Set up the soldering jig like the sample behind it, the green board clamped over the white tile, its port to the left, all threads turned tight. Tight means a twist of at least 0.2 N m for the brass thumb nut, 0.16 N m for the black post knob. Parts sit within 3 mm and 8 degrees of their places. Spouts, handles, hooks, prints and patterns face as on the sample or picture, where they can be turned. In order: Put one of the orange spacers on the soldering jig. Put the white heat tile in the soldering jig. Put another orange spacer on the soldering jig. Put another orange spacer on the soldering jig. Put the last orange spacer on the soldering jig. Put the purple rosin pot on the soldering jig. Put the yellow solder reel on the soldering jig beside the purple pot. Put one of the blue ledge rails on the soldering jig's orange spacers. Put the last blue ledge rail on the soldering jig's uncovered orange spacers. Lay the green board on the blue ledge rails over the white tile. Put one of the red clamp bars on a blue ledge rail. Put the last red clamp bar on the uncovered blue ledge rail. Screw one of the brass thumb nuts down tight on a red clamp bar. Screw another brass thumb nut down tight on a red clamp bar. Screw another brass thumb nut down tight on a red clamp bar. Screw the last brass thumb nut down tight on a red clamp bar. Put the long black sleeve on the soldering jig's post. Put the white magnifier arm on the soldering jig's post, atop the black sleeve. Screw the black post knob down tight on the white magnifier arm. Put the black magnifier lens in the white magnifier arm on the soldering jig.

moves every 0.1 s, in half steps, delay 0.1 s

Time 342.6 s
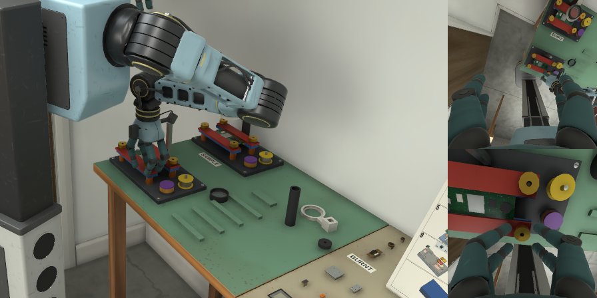C527 R465674562500600500578500437033t519476631i519525631m481524631r481476631e529608523 L442581612500600500586500449112t519566631i519434631m481434631r481566631e367539616

R511500496498344499500
R510498500499342502500
R512498501499342502500e509450525
R512498504500342500500
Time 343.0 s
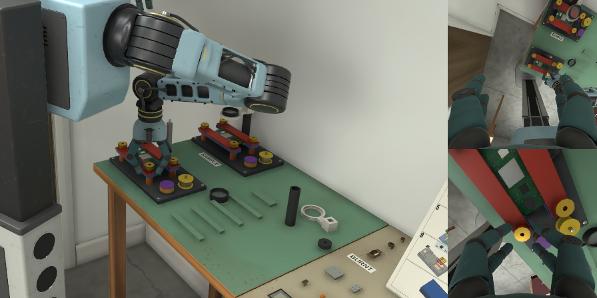C527 R467674561500600500598500517033t519476631i519525631m481524631r481476631e531601526 L442581612500600500586500449112t519566631i519434631m481434631r481566631e367539616

R512498504500342500500
R513500506498342499500
R515500510498344499500
R516500512498346499500t500505500i500494500m500495500r500505500
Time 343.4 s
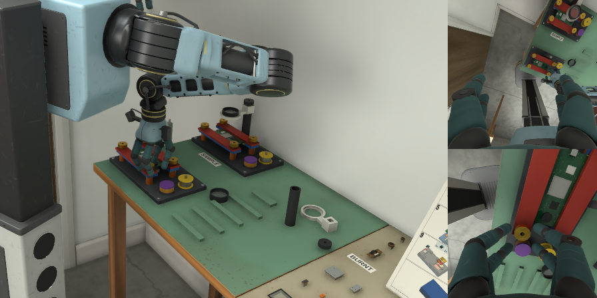C527 R469674562500600500551500586033t519476631i519525631m481524631r481476631e533594529 L442581612500600500586500449112t519566631i519434631m481434631r481566631e367539616

R512498514500362500500
R506498515500384500500t500505500
R503498510500424500500t500505500i500495500m500495500r500505500
Rt500504499i500494498m500495499r500505499
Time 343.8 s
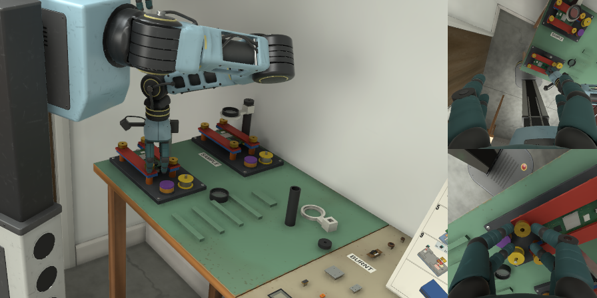C527 R471674565500600500476500597024t519480631i519520631m481520631r481480631e532588533 L442581612500600500586500449112t519566631i519434631m481434631r481566631e367539616

Rt500511496i500482493m500484494r500516494
R498500499500502500500t500518492i500471486m500475488r500525488
R501500493500528500500t500517492i500471486m500477488r500523488
R501498488500560500500t500518493m500486493r500514493
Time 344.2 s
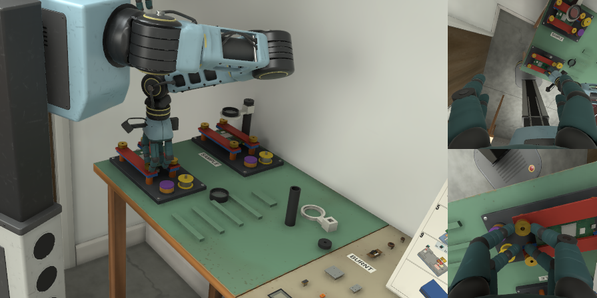C527 R471674566500600500460500592019t519483631i519518631m481507627r481493627e532587534 L442581612500600500586500449112t519566631i519434631m481434631r481566631e367539616

R501498483500598500500t500516494i500474489m500490495r500510495
R497498478500628500500t500514495i500476490m500491496r500509496
R494498475500648500500i500477491m500492497r500508497
R490498474500656500500t500513495i500479491m500494497r500506497
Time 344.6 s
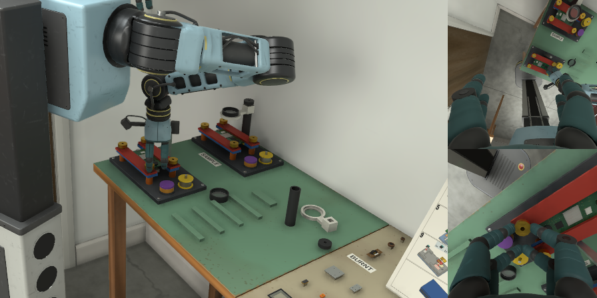C527 R471674564500600500502500600019t519483631i519518631m481506626r481494626e533590531 L442581612500600500586500449112t519566631i519434631m481434631r481566631e367539616

R486500476500658500500t500512496i500480492m500495498r500505498
R482500481500658500500t500511496i500482493m500496498r500504498
R478500485501658498500t500510497i500483494m500498499r500502499e492542484
R476500489501658498500t500509497i500484494
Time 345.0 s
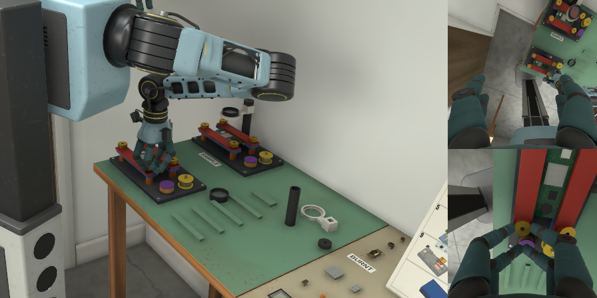C527 R469674560500600499576500564019t519483631i519518631m481506627r481494627e533597526 L442581612500600500586500449112t519566631i519434631m481434631r481566631e367539616

R474500495503658500500i500485495m500499500r500501500
R474500500502660501500t500509497r500501500
R475500506502660501500i500486495m500499500
R479500511500660500500t500508498m500499500r500501500
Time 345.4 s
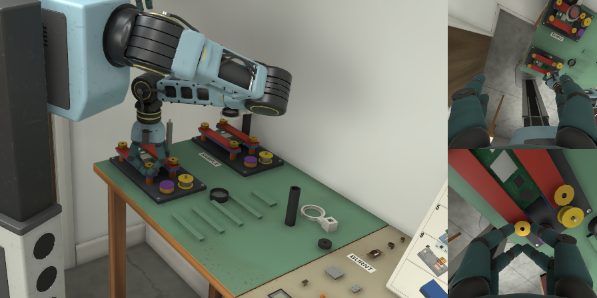C527 R465674559500600500599500484020t519483631i519518631m481507627r481493627e531604524 L442581612500600500586500449112t519566631i519434631m481434631r481566631e367539616

R482500514500658500500m500499500r500501500
R485500519500658500500t500508498i500487496m500501500r500499500
R491500521500660500500t500507497i500489496
R495500522501660498500t500506498i500490497m500503501r500497501
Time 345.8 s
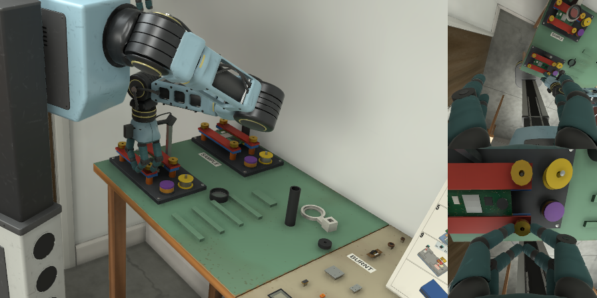C527 R462674561500600500552500414020t518482631i519518631m481507628r481493628e527612522 L442581612500600500586500449112t519566631i519434631m481434631r481566631e367539616

R500500523501660498500i500491497m500503501r500497501
R505500522501658498500t500508498i500488496m500500501r500500501
R512500520503658500500t500510497i500485495m500496499r500504499
R515500517502658501500i500484494m500494498r500506498
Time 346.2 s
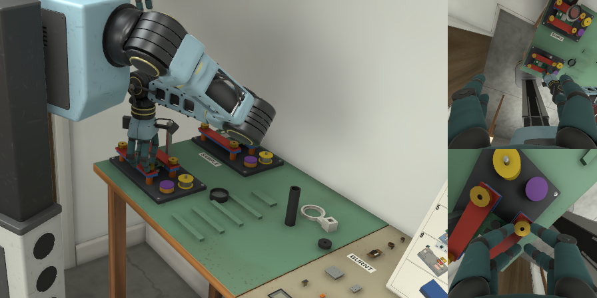C527 R462674565500600499468500405020t518482631i519518631m481510629r481490629e522619519 L442581612500600500586500449112t519566631i519434631m481434631r481566631e367539616

R520500513500660500500i500485495m500497498r500503498
R522500507500660500500t501507498i500488496m500501500r500499500e478530470
R523500503501658498500i499490497m500503501r500497501
R524500499501654498500t501505498m500503501r500497501
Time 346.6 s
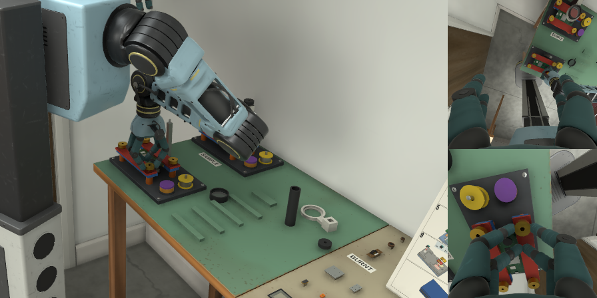C527 R465674568500600500407500464020t518482631i519518631m481507628r481493628e518625514 L442581612500600500586500449112t519566631i519434631m481434631r481566631e367539616

R522500495501638498500i499491497m500503501r500497501
R517500491500616500500i499491497
R511500493500578500500t500507498i499488496m500499500r500501500
R507500495t500510497i499484494m500494498r500506498
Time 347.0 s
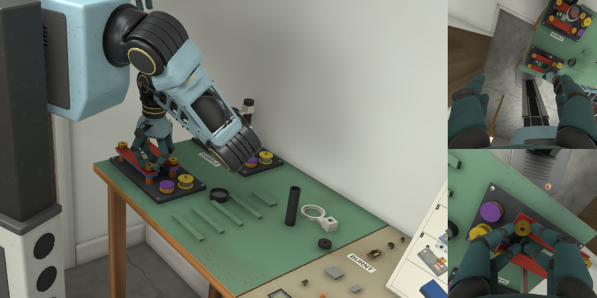C527 R468674568500600500408500540020t519482631i519519632m481510629r481490629e515629509 L442581612500600500586500449112t519566631i519434631m481434631r481566631e367539616

Rt500511497i499482493m500492497r500508497
Rt500510497m500494497r500506497
Rt500508497i499484494m500498499r500502499
Rt500507498i499487495m500501500r500499500
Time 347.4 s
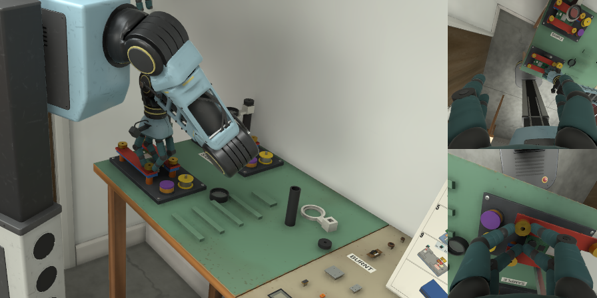C527 R469674568500600500417500556020t519483631i519519631m481507628r481494628e514631507 L442581612500600500586500449112t519566631i519434631m481434631r481566631e367539616

Rt500504498i500491497m500502500r500498500
Rt500502500i500497499m500501500r500499500
Rt500499500i500501500
Rt500497500i500503500m500502500r500498500
R498500499501494498500t500495500i500505500m500504500r500496500
R493500499501470498500t500492500i500507500m500512502r500488502
R490498500500440500500t500496500i500504500m500513503r500487503
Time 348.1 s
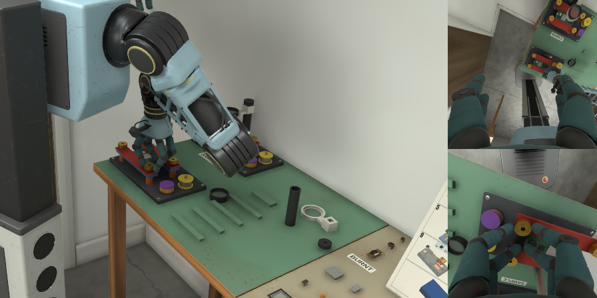C527 R469674568500600500416500554028t519479631i519523632m481510628r481490628e514631507 L442581612500600500586500449112t519566631i519434631m481434631r481566631e367539616

R482498496500402500500i500501500m500511503r500489503
R482498491500372500500m500507502r500493502
R483500486500354500500m500504501r500496501
R487500484500346500500
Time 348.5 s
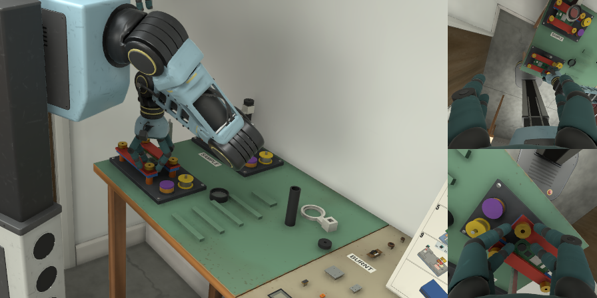C527 R466674567500600500400500504034t519475631i519525632m481522631r481478631e517628510 L442581612500600500586500449112t519566631i519434631m481434631r481566631e367539616

R488500486498344499500r500498500
R490498487498342499500m500501500
R491498488498342499500
R494498488497342500500
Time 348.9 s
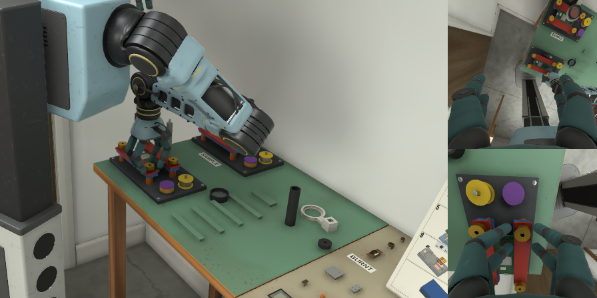C527 R465674565501600500431501428034t519476631i519525632m481524631r481476631e522622515 L442581612500600500586500449112t519566631i519434631m481434631r481566631e367539616

R497500488499344502500
R498500486499342502500
R501500486500342500500
R503498487500342500500
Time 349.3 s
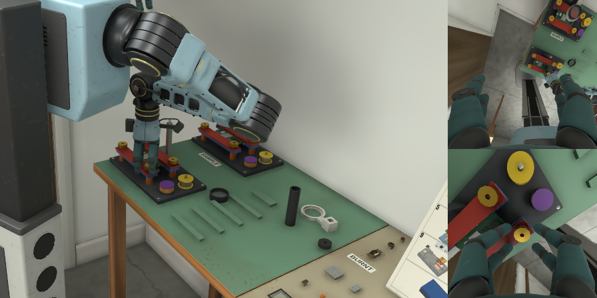C527 R464674563500600500510500401033t519476631i519525632m481524631r481476631e526616519 L442581612500600500586500449112t519566631i519434631m481434631r481566631e367539616

R506498489500342500500
R507498491500342500500
R509500492498342499500
R509500495498342499500
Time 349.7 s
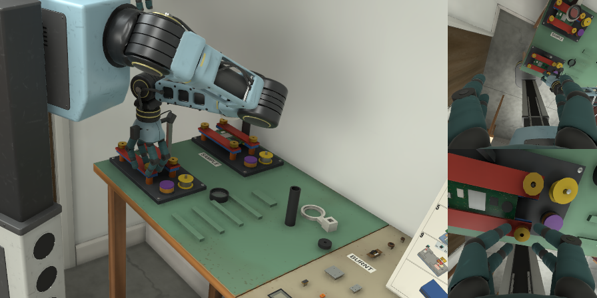C527 R465674562500600500582500443033t519476631i519525632m481524631r481476631e529609522 L442581612500600500586500449112t519566631i519434631m481434631r481566631e367539616

R510500497498342499500
R510498500500342500500
R510498500499342502500
R510498503499344502500e509450525
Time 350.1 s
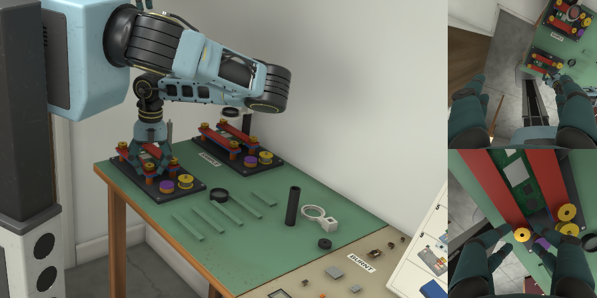C527 R467674562501600500597499526033t519476631i519525632m481524631r481476631e531602525 L442581612500600500586500449112t519566631i519434631m481434631r481566631e367539616

R512498504500344500500
R515498507500342500500
R515498510500342500500
R516500512498344499500t500505500i500494499m500495500r500505500
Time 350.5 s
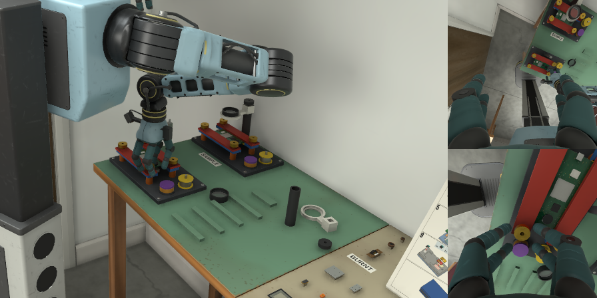C527 R469674563500600500544500590033t519476631i519525632m481524631r481476631e533595529 L442581612500600500586500449112t519566631i519434631m481434631r481566631e367539616

R512500514500362500500
R506500515500384500500t500505500i500494499
R503498510500424500500t500505500i500495500m500495500r500504500
Rt500501500i500499500m500499500r500501500
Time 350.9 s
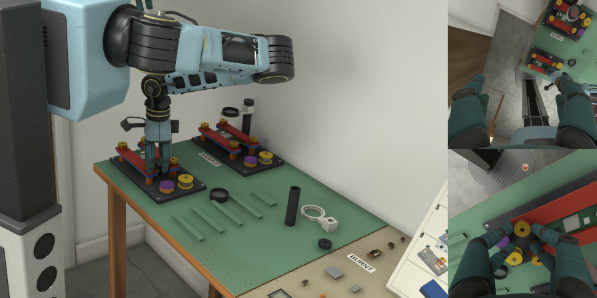C527 R471674565500600500472500596024t519480631i519520631m481520631r481480631e533588532 L442581612500600500586500449112t519566631i519434631m481434631r481566631e367539616

Rt500508497i500488496m500488496r500512496
R500500497500500500500t500515493i500476489m500478490r500522490
R499500494500528500500t500520491i500469484m500472485r500528485
R501498488500560500500t500518492m500480489r500520489
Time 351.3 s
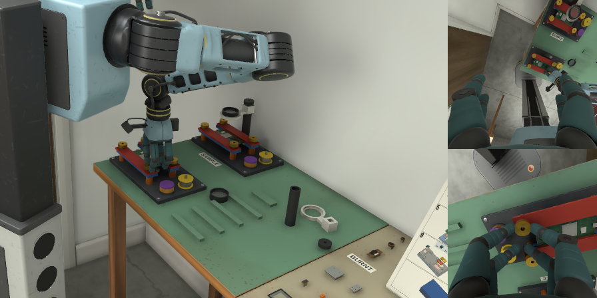C527 R471674565500600500462500593019t519483630i519518631m481506626r481493626e532587533 L442581612500600500586500449112t519566631i519434631m481434631r481566631e367539616

R501498483500600500500t500519492i500470485r500516492
R497498478500628500500t500518493i500471486m500486493r500514493
R494498475500646500500t500517493i500472486
R491498475500654500500i500473487m500487493r500513493
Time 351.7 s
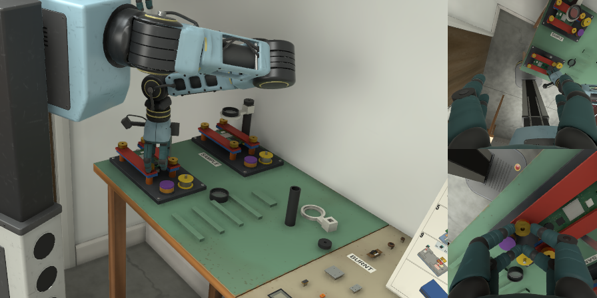C527 R471674563500600500514500599019t519483630i519518630m481505626r481495626e533590530 L442581612500600500586500449112t519566631i519434631m481434631r481566631e367539616

R485498478500658500500t500516494i500474488m500488494r500512494
R482498481500660500500t500515494i500475489m500489494r500511495
R478498485501660498500i500476489m500490495r500510495
R475500490501660498500i500477490r500509495
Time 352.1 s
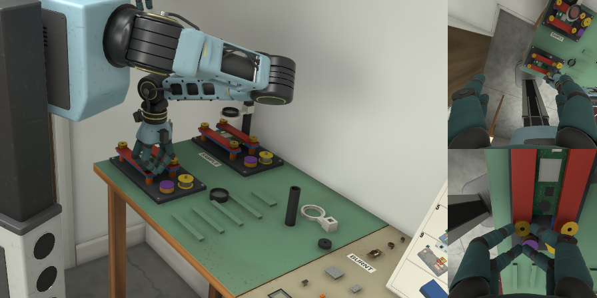C527 R469674560500600500584500554019t519483630i519518630m481505626r481494627e533597525 L442581612500600500586500449112t519566631i519434631m481434631r481566631e367539616

R475500496501658498500t500514495i500478491m500491496r500509496e482546491
R476500501502658501500m500492496r500508496e482542491
R477498507502658501500t500513495i500479491e479544491
R479500511502660501500m500493497r500507497
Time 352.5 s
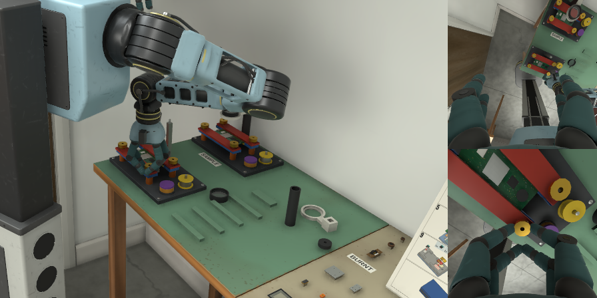C527 R465674559500600500596500471019t519483630i519518631m481506627r481494627e531605523 L442581612500600500586500449112t519566631i519434631m481434631r481566631e367539616

R482500516500660500500t500513496i500480492
R485500519501660498500t500512496i500481492m500494497r500506497
R491500521501660498500
R495500522501658498500i500482493m500495498r500505498
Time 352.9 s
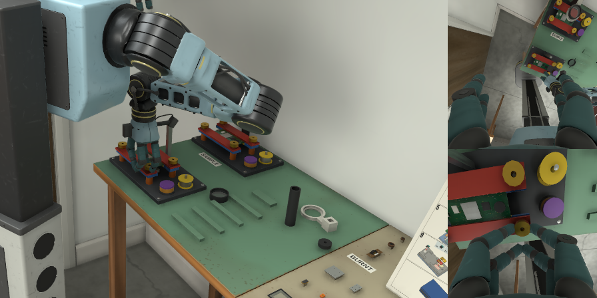C527 R462674562500600500540500408019t518482631i519518631m481506627r481494627e527613522 L442581612500600500586500449112t519566631i519434631m481434631r481566631e367539616

R503500522502658501500t500511496i500483493r500504498
R507500523502658501500m500496498
R512500520500660500500t500510497i500483494
R516500518500660500500i500484494r500503498
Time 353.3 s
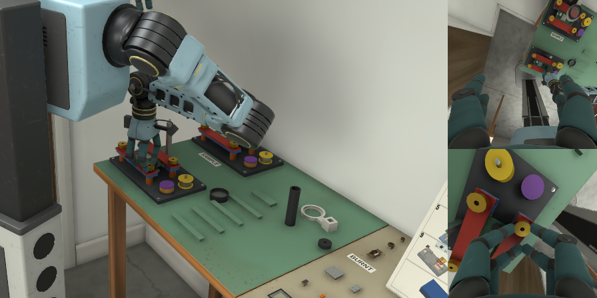C527 R462674566500600500456500410019t518483630i519518631m481506627r481494627e522620519 L442581612500600500586500449112t519566631i519434631m481434631r481566631e367539616

R520500513501658498500m500496498
R522500507501658498500e489520476
R524500501501658498500e491514475
R525500497500656500500t501509497i499484494m500498499r500503499
